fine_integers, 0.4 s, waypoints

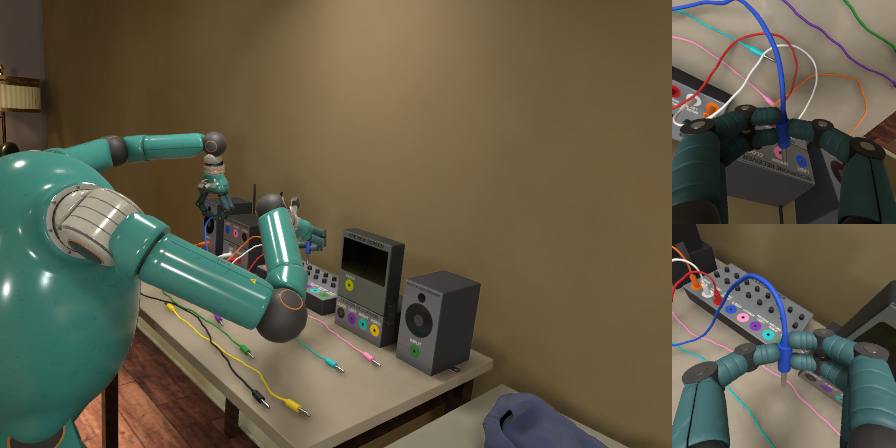R 564 -104 209, 77 36 -53, 55 -80 25, 6, tips 0 -11 128, 12 11 129, -12 12 130. L 505 298 196, 9 8 -99, -49 87 3, 5, tips 0 11 129, 12 -10 129, -12 -11 130. Base. Camera -238 -1085 554, 66 72 -22, 75 -65 9
56351,-10431,20866,-25082,-9749,-14906,551,0,-1138,12798,1151,1083,12905,-1152,1164,12958,50499,29792,19587,-7682,29383,878,524,0,1147,12865,1151,-1034,12929,-1152,-1140,13022,0,0,0

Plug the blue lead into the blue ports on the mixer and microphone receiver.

61738,2111,18808,-23470,-5870,-18415,0,0,340,11772,1152,-70,12218,-1151,-194,12183,52939,38826,18168,-1842,30422,449,0,0,-416,11757,1152,199,12244,-1151,300,12151,7,2,-2
